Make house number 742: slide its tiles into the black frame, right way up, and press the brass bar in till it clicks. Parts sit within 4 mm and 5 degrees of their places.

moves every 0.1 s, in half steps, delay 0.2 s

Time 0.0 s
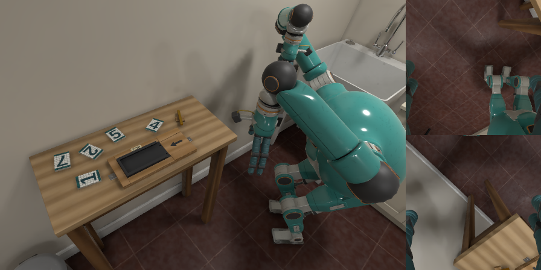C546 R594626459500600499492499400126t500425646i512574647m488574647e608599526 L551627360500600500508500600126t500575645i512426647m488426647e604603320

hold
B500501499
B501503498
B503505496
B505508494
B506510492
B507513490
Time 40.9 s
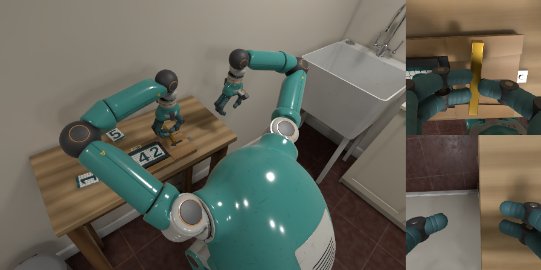C546 R545661445499600500420500440054t500464634i512535635m488535635e613623471 L484666404500600501583500555005t500513630i512491631m488491631e435615346

L498518490
L499512498
L500506500
hold
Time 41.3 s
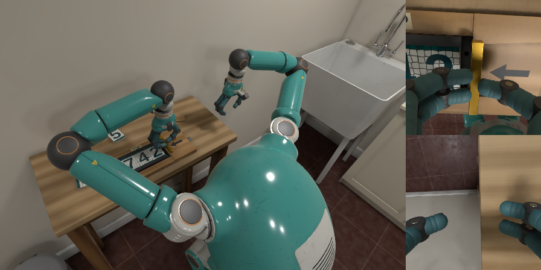C546 R545661445500600500420500440054t500464634i512535635m488535635e613623471 L483670399500600500580500560005t500513630i512491631m488491631e433617343

hold
L496500500503500497500
L493500498504500494500
L491502495505500496500
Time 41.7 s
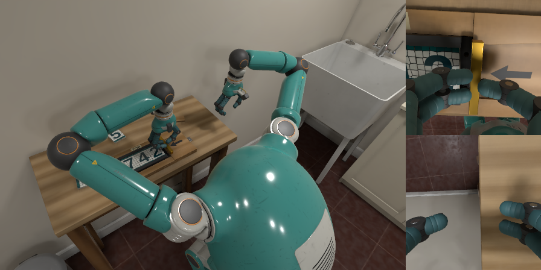C546 R545661445500600500420500440054t500464634i512535635m488535635e613623471 L483671399500600500580500559005t500513630i512491631m488491631e433617342

L491504495503500497500
L494504496
L496502495
L497502497
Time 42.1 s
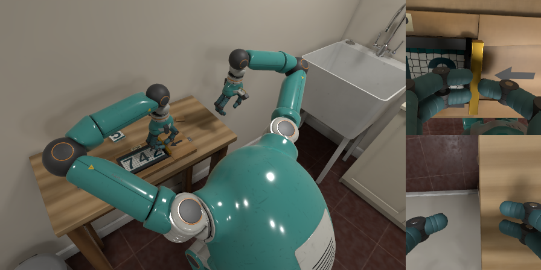C546 R545661445500600500420500440054t500464634i512535635m488535635e613623471 L481672398503600503580496559005t500513630i512491631m488491631e431619339

L497502499
L500504500
L500504500
L500506500
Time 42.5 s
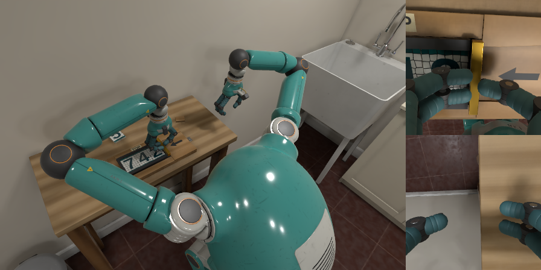C546 R545661445500600500420500440054t500464634i512535635m488535635e613623471 L480672397503600503580496559005t500513630i512491631m488491631e431619338

L500506500
L500504500
L500504500
L500502500
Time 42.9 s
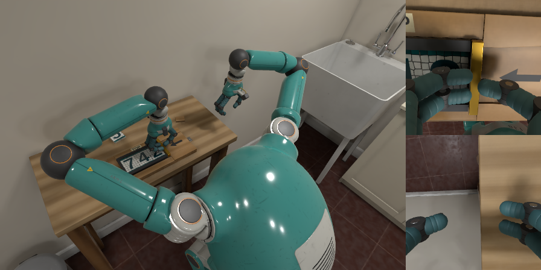C546 R545661445500600500420500440054t500464634i512535635m488535635e613623471 L480673397503600503580496559005t500513630i512491631m488491631e431620338

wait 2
Lt500486491i500511494m500511494
L502502499t500480485i500516490m500516490
L502504499t500478483i500518489m500518489
L502508499t500478482i500518488m500518488
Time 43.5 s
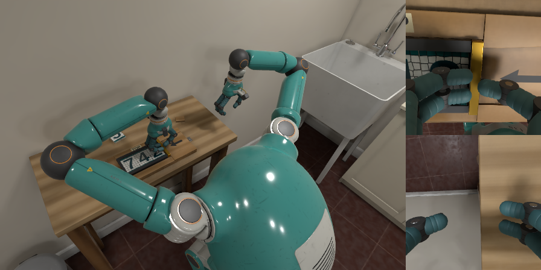C546 R545661445500600500420500440054t500464634i512535635m488535635e613623471 L480674397503600503580496559005t500513630i512491631m488491631e431620338

L502512499
L500516500500500500500i500519488e499500498
L500520500
L499524498
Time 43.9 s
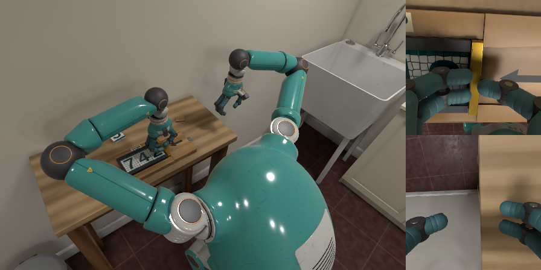C546 R545661445500600500420500440054t500464634i512535635m488535635e613623471 L480674397503600504580495559005t500513630i512491631m488491631e431620338

hold
hold
L502522499
hold
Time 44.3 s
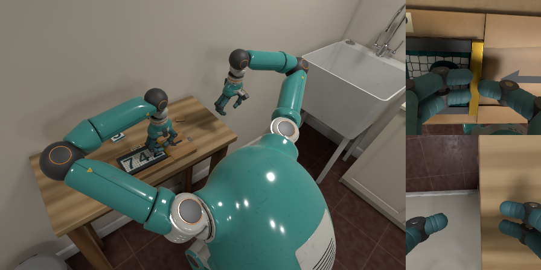C546 R545661445500600500420500440054t500464634i512535635m488535635e613623471 L480674397503600504580495560005t500513630i512491631m488491630e431620337

hold
L502512499t500488493i500510495m500510495
L502502499t500499500i500501500m500501500
L502500499t500502500i500499500m500499500
Lt500503500i500497500m500497500
L502498499t500505500i500496500m500496500
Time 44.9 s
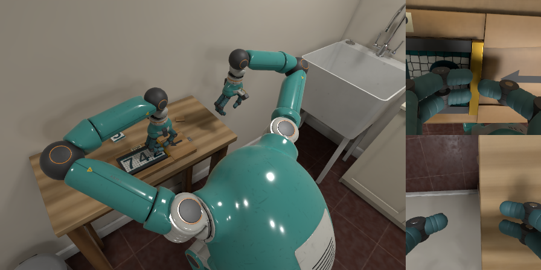C546 R545661445500600500420500440054t500464634i512535635m488535635e613623471 L480674397503600503580495559005t500513630i512491631m488491631e431620338

L500492500t500507500i500491500m500491500
L500476500t500514501i500484500m500484500
L500458500t500514500i500483500m500483500
L501436497t500510500
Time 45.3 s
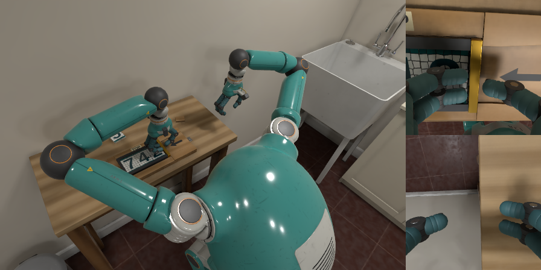C546 R545661445500600500420500440054t500464634i512535635m488535635e613623471 L480671397503600503580495559023t500522630i512482631m488482631e431619338

L504422494e514464492
L505424491
L507438491t500500499
L506462493
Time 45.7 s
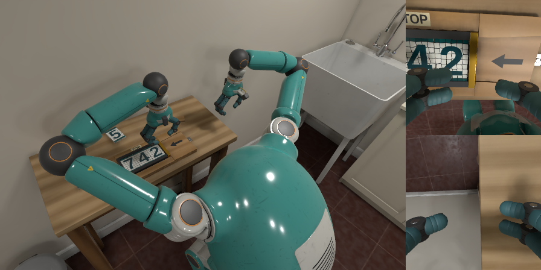C546 R545661445500600500420500440054t500464634i512535635m488535635e613622471 L481656396503600503580495560045t500532630i512470631m488470631e434612336

L503480497
L501492497
hold
L500500500
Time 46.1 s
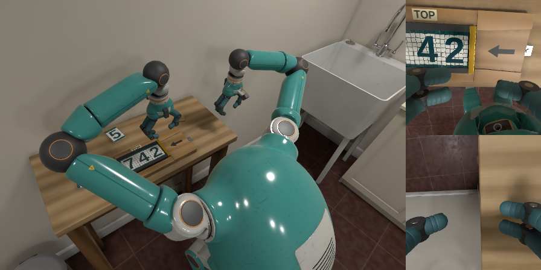C546 R545661445500600500420500440054t500464634i512535635m488535635e613622471 L482650395503600503580495559045t500532629i512470631m488470631e435610336

hold
hold
hold
hold
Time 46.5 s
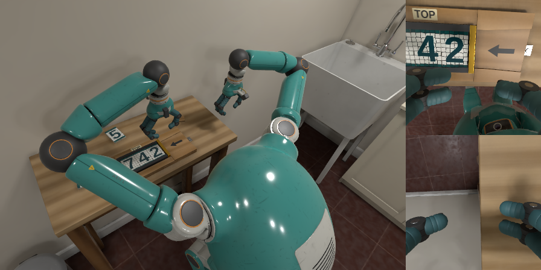C546 R545661445500600500420500440054t500464634i512535635m488535635e613622471 L482650395503600503580495560045t500532629i512470631m488470631e435610336

hold
hold
hold
hold
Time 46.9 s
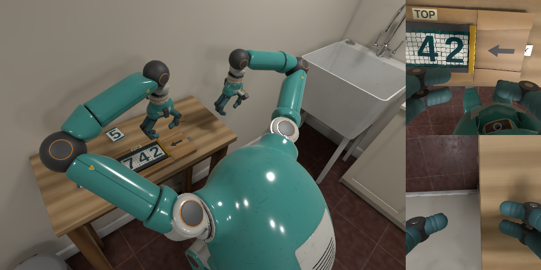C546 R545661445500600500420500440054t500464634i512535635m488535635e613622471 L482650395503600503580495559045t500532629i512470631m488470631e435610336

done
